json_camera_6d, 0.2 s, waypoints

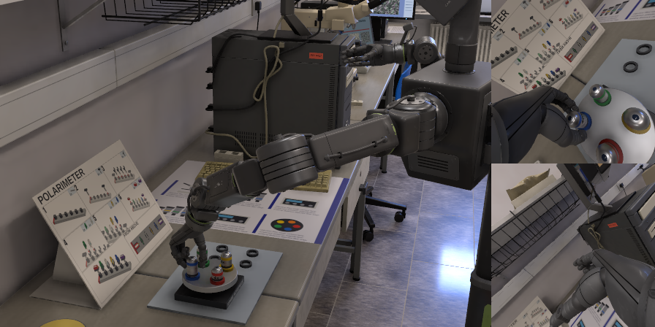R 311 -308 1909, -89 30 -34, -42 -27 87, 81, tips 13 -10 103, 18 89 104, 3 90 105, -11 90 102, -24 88 86. L -121 231 1547, 18 95 26, 85 -1 -52, 32, tips 13 -17 105, 20 -61 105, 6 -62 105, -8 -34 55, -18 -33 50. Base. Camera 871, 0 -93 -36
{"right": {"position": [0.311, -0.308, 1.909], "rotation": [-0.167, -0.917, -0.362, -0.420, -0.267, 0.867], "gripper": 0.081, "thumb": [0.013, -0.010, 0.103], "index": [0.018, 0.089, 0.104], "middle": [0.003, 0.090, 0.105], "ring": [-0.011, 0.090, 0.102], "little": [-0.024, 0.088, 0.086]}, "left": {"position": [-0.121, 0.231, 1.547], "rotation": [0.493, -0.319, 0.810, 0.851, -0.015, -0.524], "gripper": 0.032, "thumb": [0.013, -0.017, 0.105], "index": [0.020, -0.061, 0.105], "middle": [0.006, -0.062, 0.105], "ring": [-0.008, -0.034, 0.055], "little": [-0.018, -0.033, 0.050]}, "base": [0.000, 0.000, 0.000]}

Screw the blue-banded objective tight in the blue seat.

{"right": {"position": [0.311, -0.308, 1.909], "rotation": [-0.165, -0.917, -0.363, -0.420, -0.267, 0.867], "gripper": 0.081, "thumb": [0.013, -0.010, 0.103], "index": [0.018, 0.089, 0.104], "middle": [0.003, 0.090, 0.105], "ring": [-0.011, 0.090, 0.102], "little": [-0.024, 0.088, 0.086]}, "left": {"position": [-0.123, 0.230, 1.547], "rotation": [-0.112, -0.359, 0.926, 0.975, -0.219, 0.033], "gripper": 0.031, "thumb": [0.013, -0.017, 0.105], "index": [0.020, -0.061, 0.105], "middle": [0.005, -0.061, 0.105], "ring": [-0.008, -0.034, 0.056], "little": [-0.018, -0.033, 0.050]}, "base": [0.000, 0.000, 0.000]}
